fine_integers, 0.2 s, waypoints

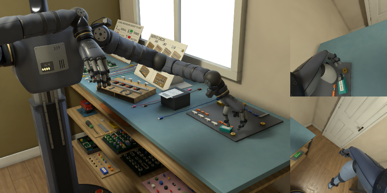R 435 73 1168, 0 0 -100, 100 0 0, 96, tips 15 -12 123, 21 106 124, 4 106 125, -13 107 122, -28 104 102. L 553 612 861, -1 0 -100, -85 -53 1, 29, tips 15 -26 124, 24 -69 126, 6 -69 126, -10 -40 66, -21 -39 59. Base. Camera 1420 -322 1544, -79 46 -40, 52 85 -5
43477,7261,116812,22218,22207,0,9600,1493,-1205,12306,2112,10565,12424,394,10633,12532,-1255,10668,12163,-2815,10436,10223,55296,61229,86062,27413,-15221,-78,2874,1498,-2563,12386,2359,-6939,12581,609,-6936,12561,-976,-4020,6587,-2139,-3922,5927,0,0,0

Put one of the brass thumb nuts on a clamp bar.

43472,7270,116806,22221,22212,-3,9600,1492,-1200,12307,2113,10562,12425,393,10631,12533,-1256,10666,12164,-2816,10434,10224,55319,61244,85302,27547,-15185,10,2971,1509,-2477,12392,2354,-6933,12592,607,-6973,12577,-978,-4026,6620,-2112,-3933,5939,-3,1,2
